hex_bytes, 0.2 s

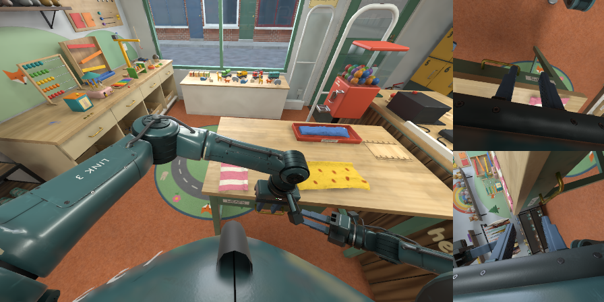R 283 549 225, -78 33 53, 28 94 -18, 44. L 129 473 223, -10 99 0, -99 -10 7, 36. Base. Head 2 44. Camera 1367, 0 69 72, 100 0 0

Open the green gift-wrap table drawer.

7D29359248F18AA8189A4800800800800800800ABE800800800800800
